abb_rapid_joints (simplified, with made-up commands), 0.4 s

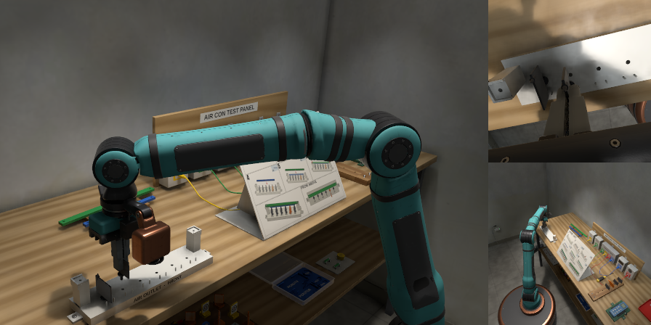R joints -58 15 83 0 82 -127, 456 639 89, 0 0 -100, 8 -100 0, 2. Base. Camera -306 1039 649, 67 -65 -36, -67 -74 6
MoveAbsJ [-58.2,15.2,83.2,0.2,81.5,-126.6], v10, fine, tool0;
g_MoveTo 2.0;
Set_base [0.0,0.0,0.0];

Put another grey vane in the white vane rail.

MoveAbsJ [-58.1,15.2,84.2,0.2,80.5,-126.6], v30, fine, tool0;
g_MoveTo 0.0;
Set_base [0.0,-0.1,0.0];
